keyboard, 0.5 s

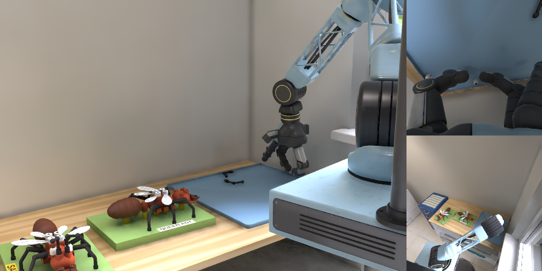R 280 515 1634, 6 99 12, -38 -8 92, 20, tips 0 -23 158, 30 125 157, 0 20 160, -30 125 157. Camera 1361, 0 23 97, 100 2 0

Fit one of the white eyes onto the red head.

> d54 f16 w33 e2 l2
